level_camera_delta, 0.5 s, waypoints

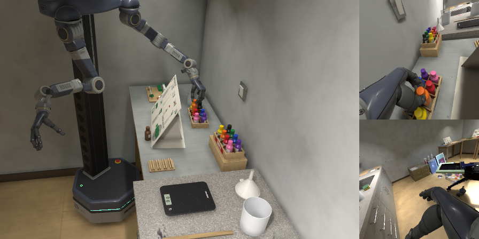R -513 827 1079, 65 64 -41, -53 0 -85, 96, tips 15 -12 123, 21 106 124, 4 106 125, -13 107 122, -28 104 102. L 156 937 1699, -18 95 -27, -79 2 61, 15, tips 15 -31 124, 24 -61 125, 6 -61 125, -10 -43 56, -22 -42 51. Base. Camera 1067, 3 54 84, 100 -6 0

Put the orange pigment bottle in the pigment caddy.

R500500500500500500500t500500500 L500541501500500500485t500487497i499507498m501506498r499500501l501501501 B500500500
